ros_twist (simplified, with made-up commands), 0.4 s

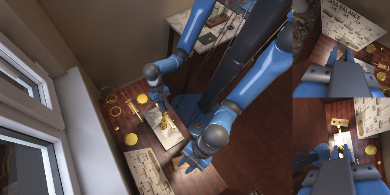R 526 95 342, -2 56 -83, 100 3 0, 18. L 605 370 374, 48 15 -86, 28 -96 0, 27. Base. Camera 726 346 1054, -18 -45 -88, -87 48 -6

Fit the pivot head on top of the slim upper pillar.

right_twist: {linear: {x: 0.001, y: 0.000, z: -0.009}, angular: {x: -0.01, y: 0.02, z: 0.00}}
right_gripper: {position: 0.000}
left_twist: {linear: {x: 0.000, y: 0.000, z: 0.000}, angular: {x: 0.00, y: 0.00, z: 0.00}}
left_gripper: {position: 0.027}
cmd_vel: {linear: {x: 0.000, y: 0.000}, angular: {z: 0.000}}
